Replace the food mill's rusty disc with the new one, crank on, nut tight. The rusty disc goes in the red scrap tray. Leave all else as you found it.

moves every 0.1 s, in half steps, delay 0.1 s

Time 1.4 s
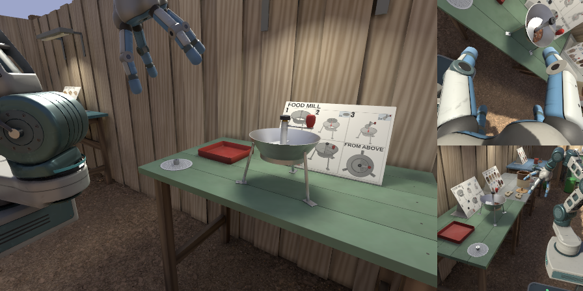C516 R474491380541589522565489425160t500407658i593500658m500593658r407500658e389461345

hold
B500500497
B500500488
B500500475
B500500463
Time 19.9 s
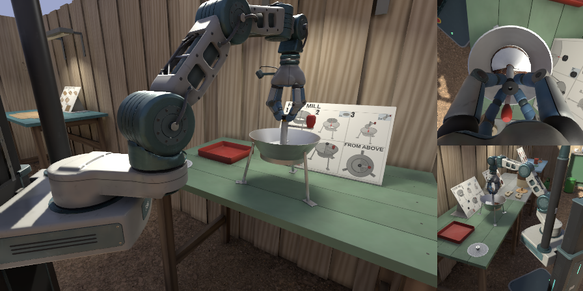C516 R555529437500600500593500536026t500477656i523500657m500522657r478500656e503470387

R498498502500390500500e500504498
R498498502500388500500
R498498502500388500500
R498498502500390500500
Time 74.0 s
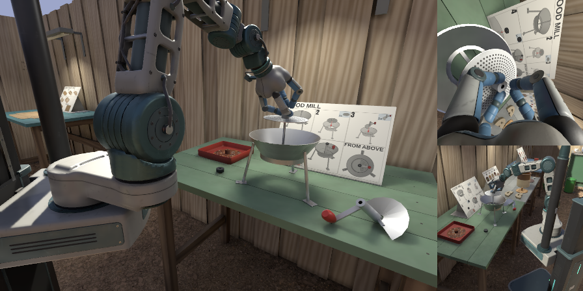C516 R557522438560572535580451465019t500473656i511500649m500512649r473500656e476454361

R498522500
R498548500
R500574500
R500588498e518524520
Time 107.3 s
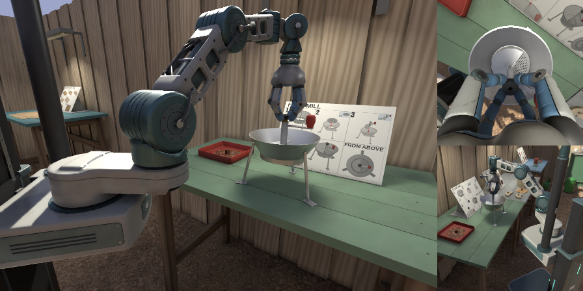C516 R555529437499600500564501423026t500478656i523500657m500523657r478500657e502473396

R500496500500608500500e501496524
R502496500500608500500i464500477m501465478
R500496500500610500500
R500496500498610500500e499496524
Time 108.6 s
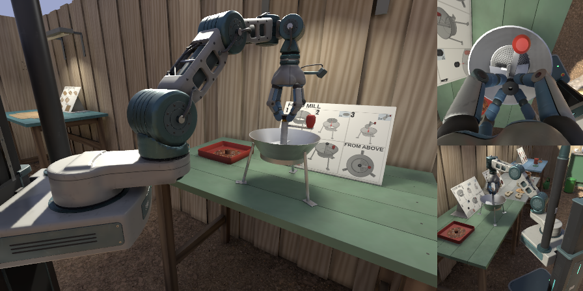C516 R555529437500600500405500468026t500478656i523500657m500523657r478500657e502473406

R500500500500492500500t500499500i501500500m500501500r499500500
R500500500500480500500t500497500i503500500m500503500r497500500
R500500500500464500500t500496500i504500500m500504500r496500500
R500500498500434500500
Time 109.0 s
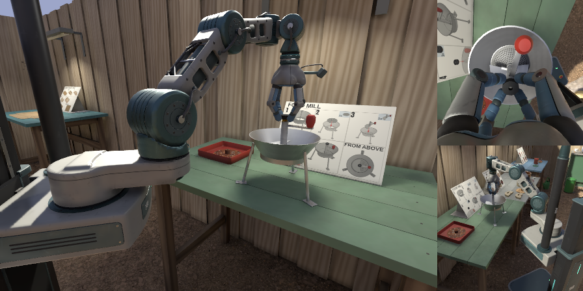C516 R555529437500600500408500461031t500475656i526500658m500526658r475500657e502472405

R500500498500406500500r497500500
R500500498500392500500t500499500i502500500m500502500r497500500
R500500500502390500500t500498501e499502462
R500498500502390500500
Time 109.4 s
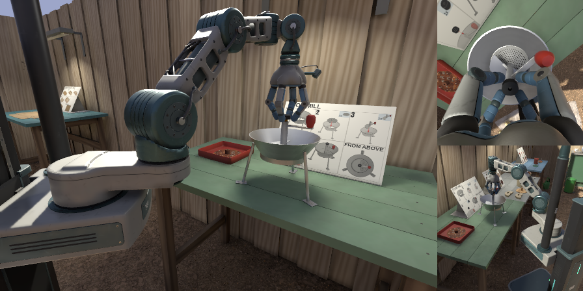C516 R555529437500600499449499414037t500472657i529500658m500529657r472500657e502472401

R500498498502392500500
R500498500502392500500t500499500
R500498500502392500500
R502498500502392500500
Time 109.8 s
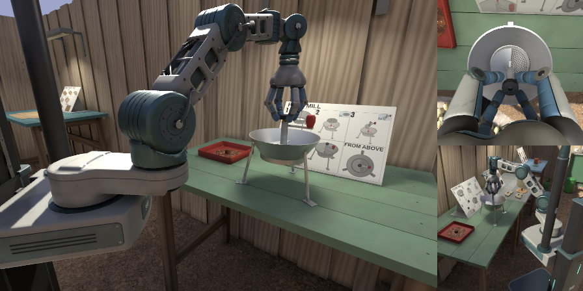C516 R555529437500600499527499404040t500471657i530500658m500530658r470500657e502472394

R502498500500392502500
R500498500500392502500
R500498500502392500500
R502496498502392500500
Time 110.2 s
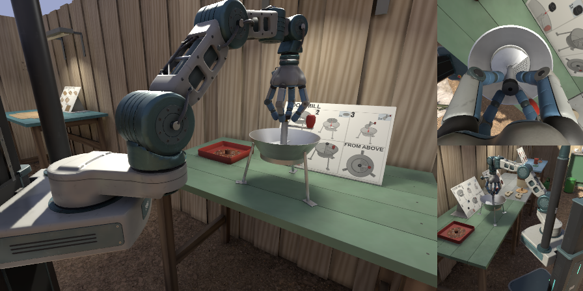C516 R555529437500600499589500454040t500470657i530500658m500530658r470500657e502471389

R502496500500392500500
R502498502500392500500
R502500498500392500500e498488502
R502502498500392500500e487470508
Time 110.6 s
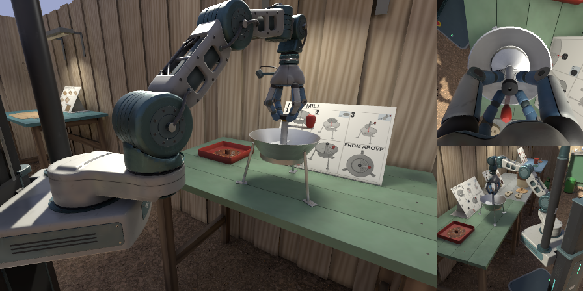C516 R555529437500600500597500523040t500470657i530500658m500530658r470500657e504473386

R495500505500390500500
R498498500500390500500e500496500
R503498496500392500500
R500500502500392500500
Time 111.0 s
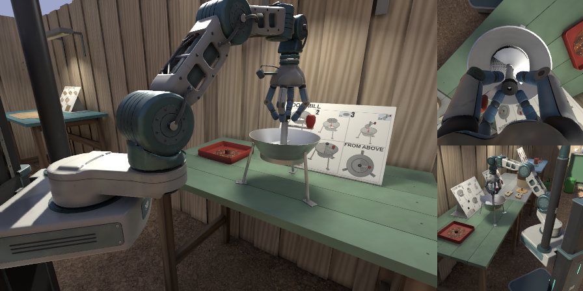C516 R555529436500600500541500591040t500470657i530500658m500530658r470500657e503470387

R500500500500392500500
R500500498500390500500
R500502500500390500500
R498502502500392500500
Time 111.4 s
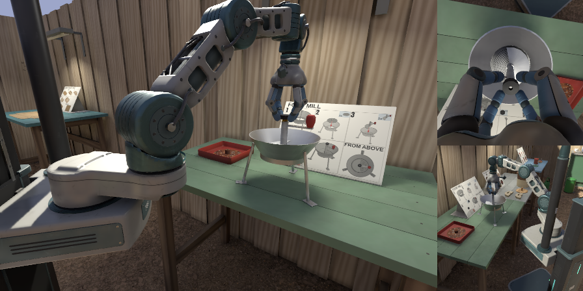C516 R555529437500600500461500592040t500470657i530500658m500530658r470500657e506472386

R500500498500392500500
R500500500500392500500
R500500500500392500500
R500500500500392502500
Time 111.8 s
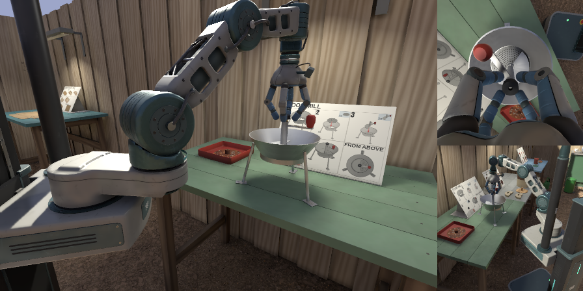C516 R555529437500600500406501535040t500470657i530500658m500530658r470500657e509473387

R500500500500392502500
R498502502500392500500
R498500500500392500500
R500500498500392500500
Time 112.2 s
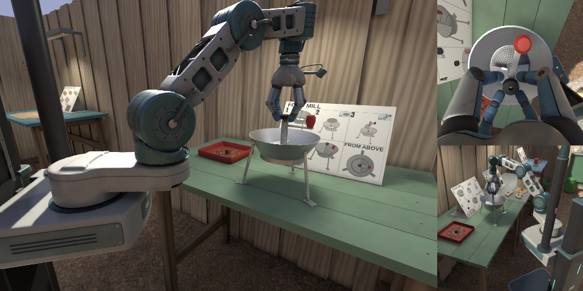C516 R555529437500600500410500456040t500470657i530500658m500530658r470500657e511473389

R500500500500398500500
R500500500500436500500
R500500498500478502500
hold
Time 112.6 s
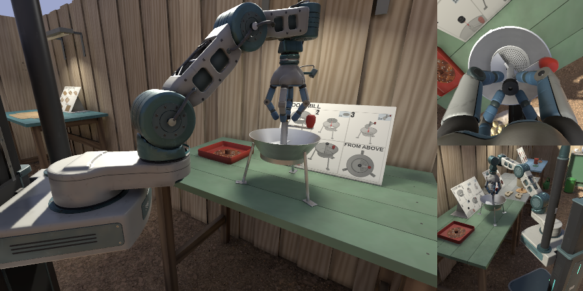C516 R555529437500600500455500411040t500470657i530500658m500530658r470500657e512473392

hold
R500500500500504500500t500505500i495500500m500495500r505500500
R500500500500508500500
R500500500500514500500t500505500i495500500m500495500
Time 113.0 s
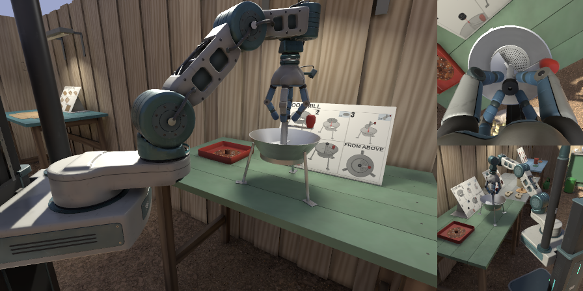C516 R555529437499600500458500409040t500470657i530500658m500530657r470500657e512472392

R500498500500528500500t500505500i495500500m500495500r505500500
R500498500500560500500t500505500i499500500m500498500r505500500e498502486
R500500500500592500500t500504498i493500497m500493497r507500497
R500500498500608500500t500512493i478500489m500478489r519500490
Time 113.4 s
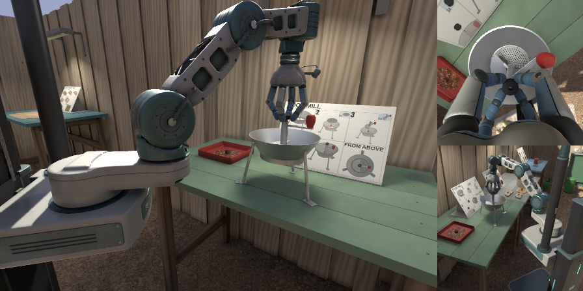C516 R555529437500600500437500422030t500476658i525500658m500525658r476500658e512472391

R500500500498610500500t500520488i467500480m500467480r530500481
R500498500498610500500t500522487i466500478m500465478r533500479
R500498500500610498500i465500478m500465478r533500479
R498498500500610498500
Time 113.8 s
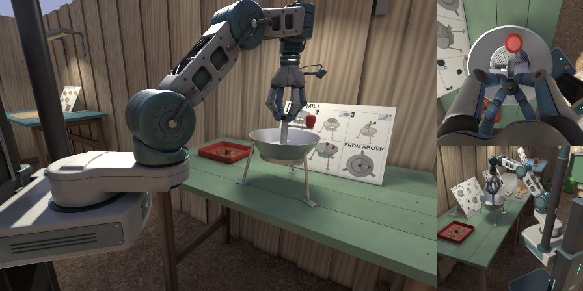C516 R555529437499600500402499482026t500478656i523500657m500523657r478500657e510472388

R498496500500610498500
R500496500500610500500
R500496500500610500500
R500496500500610500500
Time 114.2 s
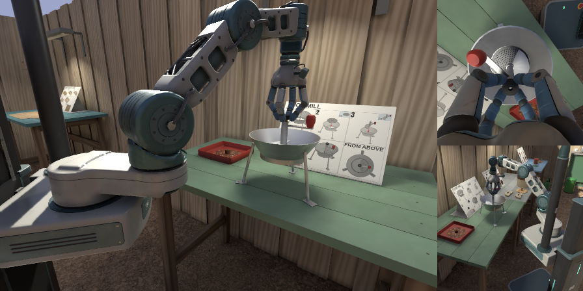C516 R555529437500600500426500568026t500478656i523500657m500523657r478500657e508473386

R500496500500608498500
R500496502498608498500
R500496502500610500500
R500496502500610500500e489492507
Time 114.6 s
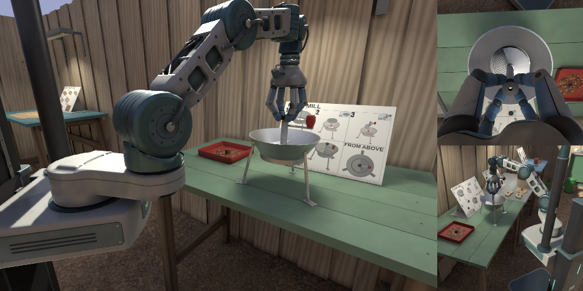C516 R555529437500600500499500600026t500478656i523500657m500523657r478500657e506473385

R500496502500610500500
R500496502500610500500e489484511
R500496502500610500500
R500496502500608500500e495486507
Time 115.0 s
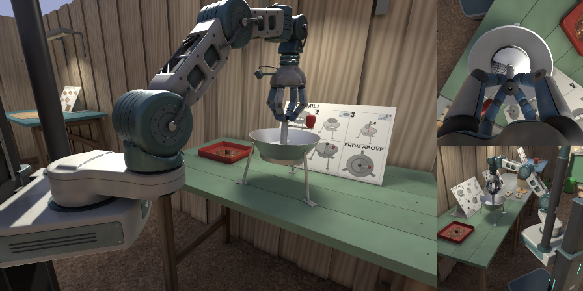C516 R555529437500600500573500569026t500478656i523500657m500523657r478500657e503471387

R500496500500608500500
R500496500500610500500e500494502
R500496500500610500500
R502496500500610500500
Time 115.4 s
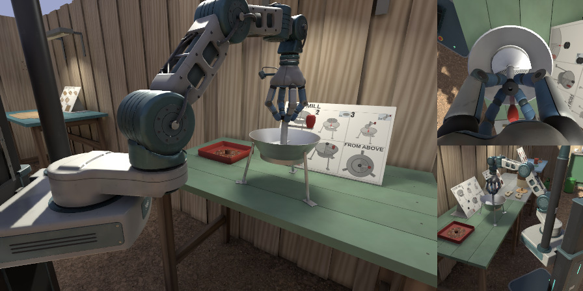C516 R555529437500600500600500494026t500478656i523500657m500523657r478500657e502469388

R500496500500610500500e500498500
R500496500502610500500
R500496500502610500500
R500496500500610500500e500502498
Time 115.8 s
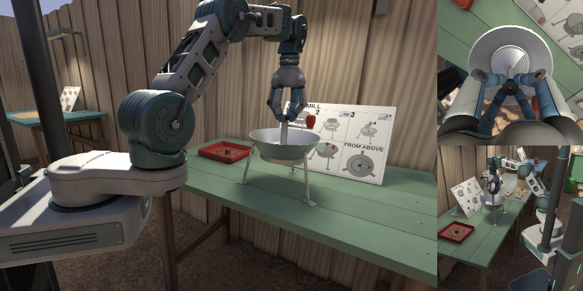C516 R555529437500600500564500423026t500478656i523500657m500523657r478500657e502469388

R500496500500610500500
R500496498500610498500t500521489m501465477e503514496
R502496500500610498500
R502496500500610500500
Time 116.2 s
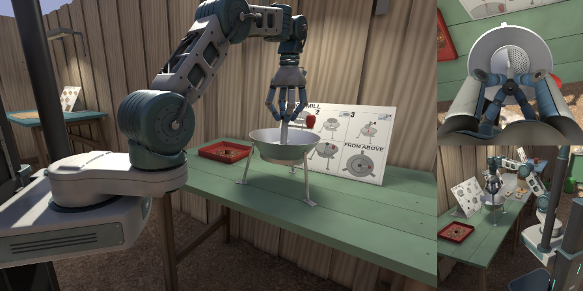C516 R555529437500600500488500401026t500478656i523500657m500523657r478500657e503470387

R500496500500610500500e496518530
R500496500502610498500e492504545
R500496500500604498500e495494556
R500496500498566500500
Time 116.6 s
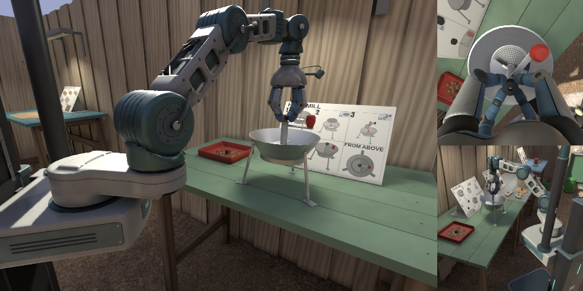C516 R555529437499600501419500441026t500478656i523500657m500523657r478500657e502474393

hold
R498496500498502498500
hold
hold
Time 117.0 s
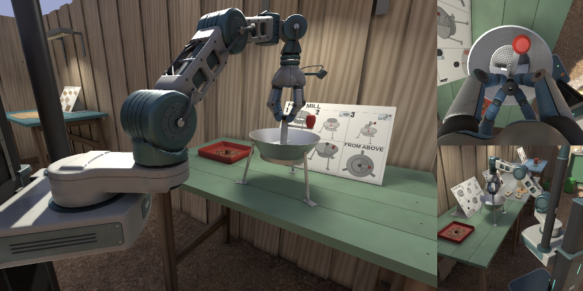C516 R555529437500600500405500467026t500478656i523500657m500523657r478500657e502473398

R500496500500496500500t500516492i473501484m501472484r526501485
R500498500500492500500t500505498i490500496m500490496r509500496
R500498500500480500500t500499500i501500500m500501500r499500500e499496504
R500498500500464500500t500497500i503500500m500503500r497500500
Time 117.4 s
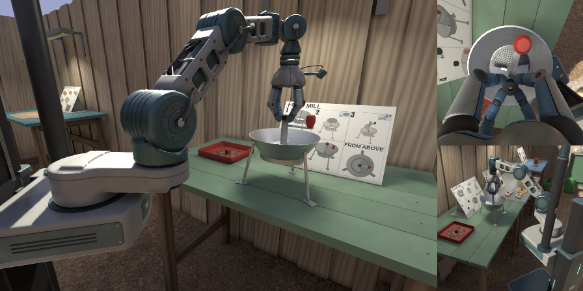C516 R555529437500600500406500465027t500477656i523500657m500523657r477500657e502473398

R500498500500434500500t500496500i504500500m500504500r496500500
R498500498500406500500
R500500498500392500500t500499500
R500500500502390500500t500499500i502500500m500502500r498500500
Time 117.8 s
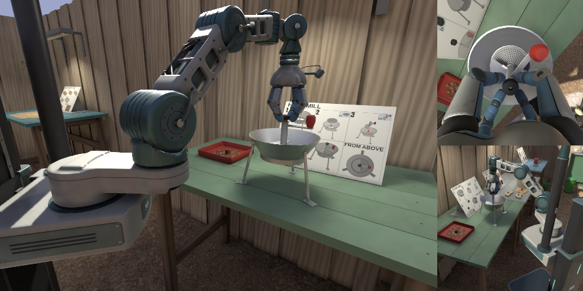C516 R555529437500600499432499426035t500473657i527500657m500528658r473500657e502472396

R500498500502390500500t500498501
R500498498502390500500r498500500
R500498500502390500500t500498501i501500500
R502498500500392500500
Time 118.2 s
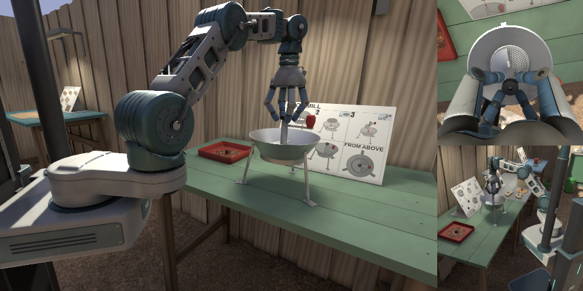C516 R555529437500600500508500400039t500471657i529500658m500529658r471500657e502472390

R502496500500392500500t500499500
R502498502500390502500e509508489
R502498498500390502500e509502491
R502498498500392500500e503490496
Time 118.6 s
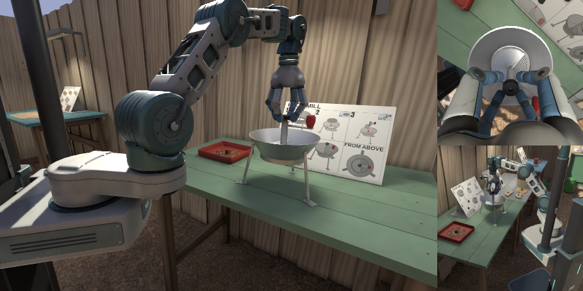C516 R555529437500600500579500438040t500470658i530500658m500530658r470500657e503471388

R500498500500392500500e498486500
R500500500500390500500
R502500500500390500500e500502500
R500500500500390500500
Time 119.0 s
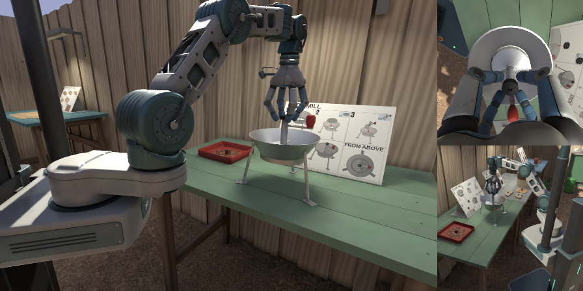C516 R555529437500600500599500515040t500470658i530500658m500530658r470500657e503470387

R498500502500390500500e502502498
R500500500500390500500e500500500
R500500498500390500500
R500500500500390500500
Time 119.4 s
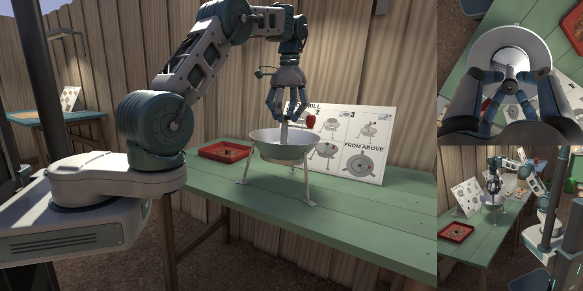C516 R555529437500600500556500583040t500470658i530500658m500530658r470500657e503470387

R500500500500392500500
R500500498500392500500
R498500500500390500500
R500500500500390500500
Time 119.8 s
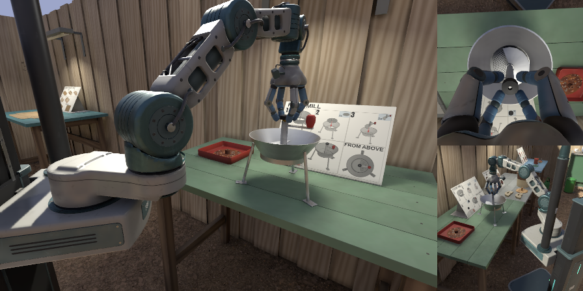C516 R555529437500600500478500598040t500470658i530500658m500530658r470500657e506473386

R500502500500392500500
R500502500500392500500
R500500500500390500500e506498503
R500500500500390500500
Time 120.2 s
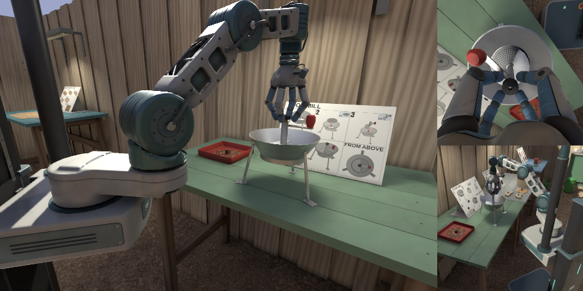C516 R555529437500600500414500551040t500470658i530500658m500530658r470500657e509473387

R498500500500392500500
R500500500500392500500
R500500500500390502500
R500500500500390500500
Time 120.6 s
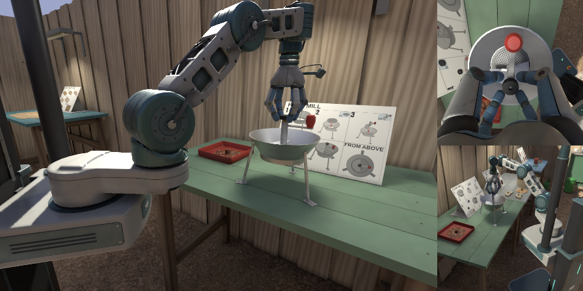C516 R555529437500600500404501472040t500470658i530500658m500530658r470500657e511473388

R500500500500390500500
R500500498498398500500
R500500500498436500500
hold
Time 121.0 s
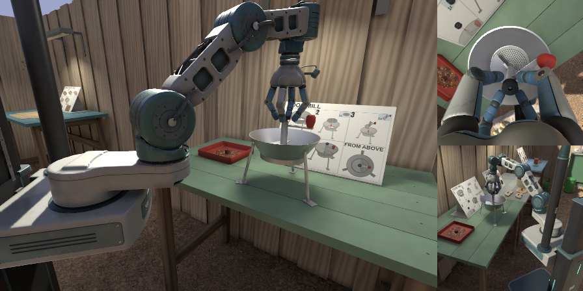C516 R555529437500600500454500411040t500470658i530500658m500530658r470500657e512473391

hold
hold
hold
hold
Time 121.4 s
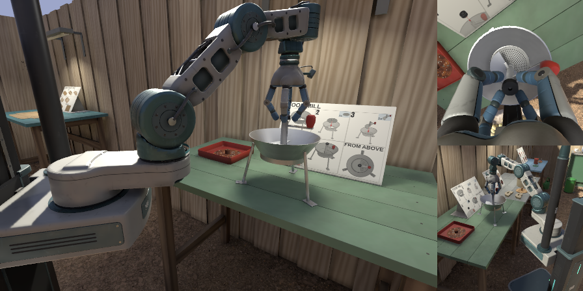C516 R555529437500600500463500407040t500470658i530500658m500530658r470500657e512473392

R500500500500502500500t500505500i495500500m500495500r504500500
R500500500500506500500
R500500500500516500500t500505500i495500500m500495500
R500500500502528500500t500505500i495500500r504500501
R500500500502560500500t500505500i495500500m500500499r504500501
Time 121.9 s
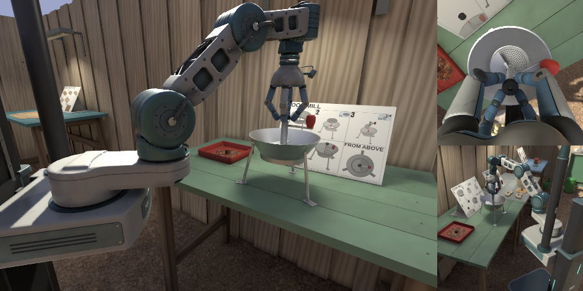C516 R555529437500600500457500410032t500475658i526500658m500526658r474500657e512473392

R500500498500592500500t500500499i499500499m500500499r505500500
R498500500500608500500t500505497i491500496m500490496r508500496
R498500500500612500500t500514493i478500489m500477490r520500489
R500498498500612500500t500522489i467500481m500467482r530500482
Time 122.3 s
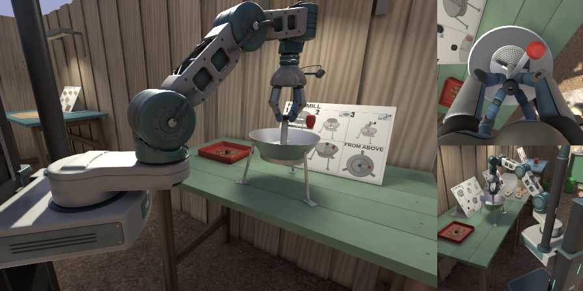C516 R555529437500600500414500449030t500476657i525500658m500525657r477500658e512473389

R500498500500612500500t500524487i463500477m500465479r533500479
R498498500500612500500m500465478r533500478
R498498500500610500500
R498498500500610500500
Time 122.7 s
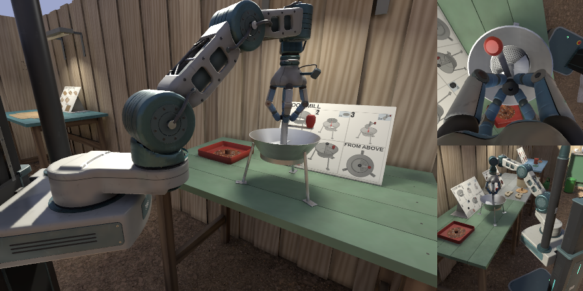C516 R555529437500600500405500530026t500478657i523500657m500523657r478500657e510473387

R498498500500612498500
R498498500500612498500
R498498502500610500500
R500498502500610500500
